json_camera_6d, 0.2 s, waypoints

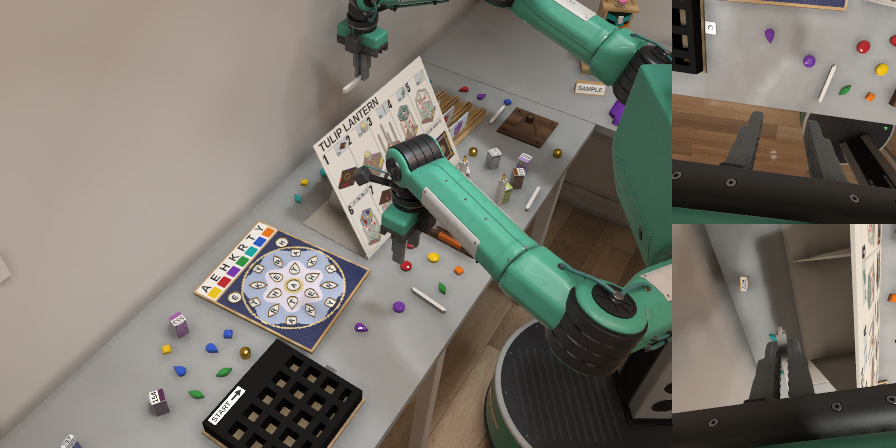R 61 -354 1575, 2 68 73, 78 44 -44, 8. L 127 44 1211, 1 69 72, 59 -59 55, 40. Base. Camera 1176, -1 -68 -73
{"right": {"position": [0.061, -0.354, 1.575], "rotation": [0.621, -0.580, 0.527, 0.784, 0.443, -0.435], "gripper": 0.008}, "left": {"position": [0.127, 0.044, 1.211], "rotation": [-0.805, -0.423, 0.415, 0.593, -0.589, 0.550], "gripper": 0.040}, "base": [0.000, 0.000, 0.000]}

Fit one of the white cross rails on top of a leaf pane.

{"right": {"position": [0.055, -0.332, 1.518], "rotation": [0.514, -0.630, 0.583, 0.858, 0.368, -0.359], "gripper": 0.000}, "left": {"position": [0.127, 0.044, 1.211], "rotation": [-0.805, -0.424, 0.414, 0.593, -0.589, 0.549], "gripper": 0.040}, "base": [0.000, 0.000, 0.000]}
